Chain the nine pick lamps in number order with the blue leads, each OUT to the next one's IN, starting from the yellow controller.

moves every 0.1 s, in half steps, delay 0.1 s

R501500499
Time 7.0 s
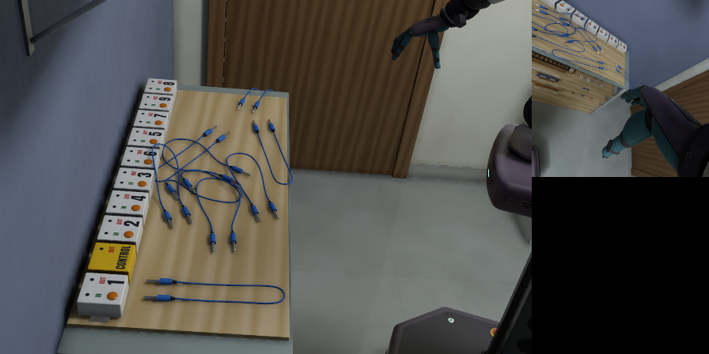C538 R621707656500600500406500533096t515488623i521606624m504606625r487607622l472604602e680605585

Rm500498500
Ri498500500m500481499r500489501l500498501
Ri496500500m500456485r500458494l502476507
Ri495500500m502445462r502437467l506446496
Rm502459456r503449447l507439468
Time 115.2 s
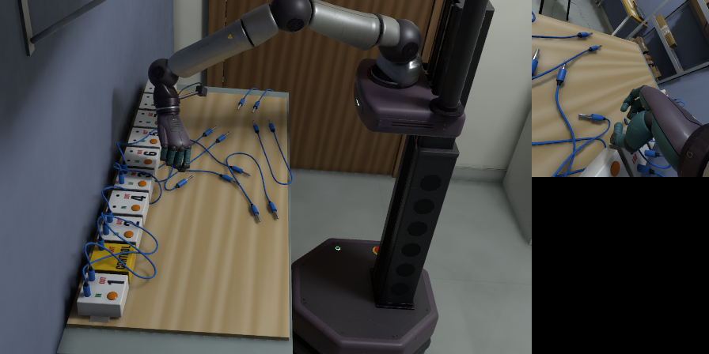C538 R463758587487599493547500412013t517527606i517566608m507544575r490540566l479539559e529662621

R516566507518522461500
R511568508512518473500
R509562505508512483500
R504546504503506491500
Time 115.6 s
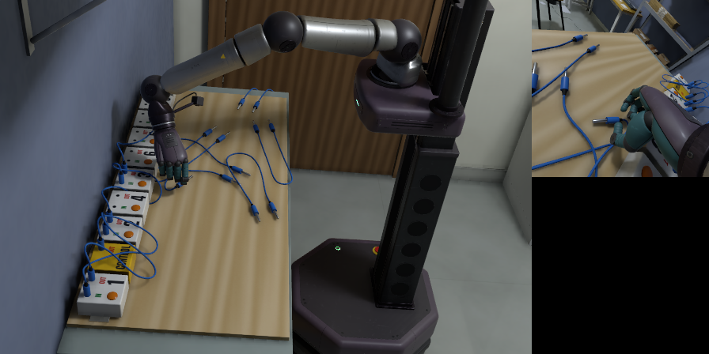C538 R465769589507600503536500407013t517527606i517566608m507544575r490540566l479539559e526675620

R503530503
hold
hold
hold
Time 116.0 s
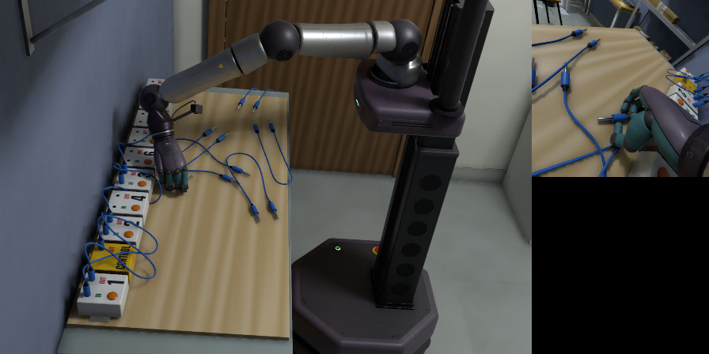C538 R465774589510599503535500406013t517527606i517566608m507544575r490540566l479539559e524681620

hold
Rt500505500i500495500
hold
Ri501495500
Rt500502500i501495500
Rt500502500i500497500
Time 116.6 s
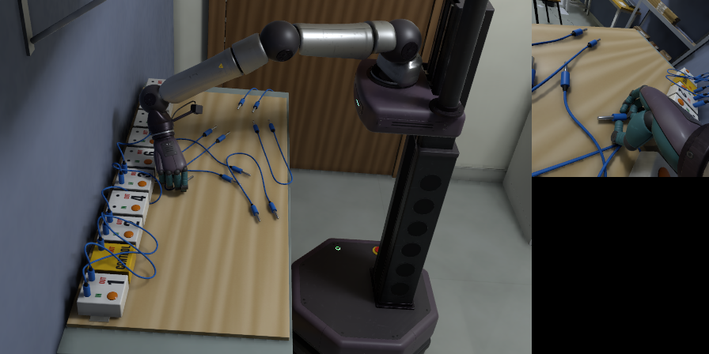C538 R465775589509600503535500406007t517531607i518562608m507544575r490540566l479539559e524681620

Rt500498499i500499499
Rt500501498i500498498m500500498r500500499l500500499
Rt501504497i501495497m500500497r500500497l500500497
Rt501505498m500500497
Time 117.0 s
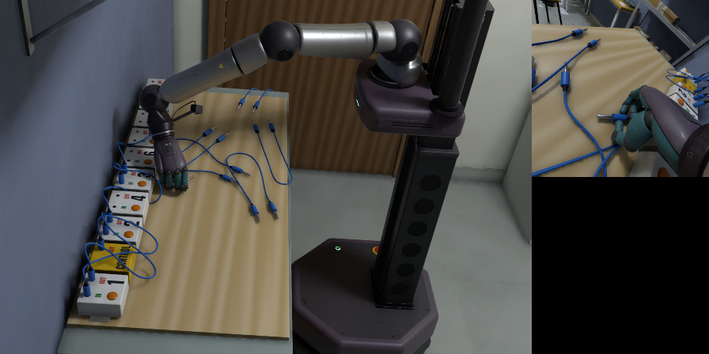C538 R465775589509600503535500406006t517531606i518560607m507544574r490540566l479539559e524681620

Rt501506498i501494498m500500497r500500497l501500497
Ri501494498m500500497r500500497l501501498
Ri501493498m500500497l501501498
Rt499506498i501493497m500500497r500500497l500500498
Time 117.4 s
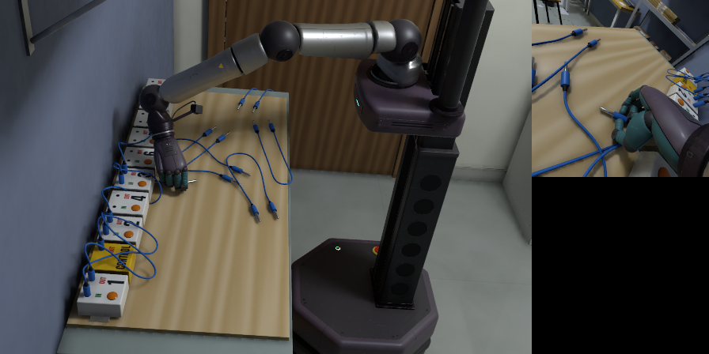C538 R465775589509600503535500406002t518534605i518558607m507544570r490540562l479539556e524681620

Rt500506498m500500497l500500498
Rm500500497r500500497l500500498
hold
R504494501500502500500i502493496m500500497r499501498l500501498
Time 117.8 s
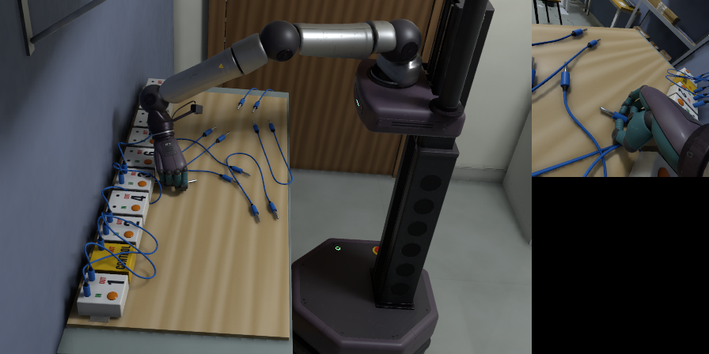C538 R465775589509600503535500406002t518534606i518558608m507544566r491540559l479540553e524681620

R506486500500504500500
R510476496500512500500
R518466490500528500500m500501499r500501499l500501499e517432491
R528466482500544500500
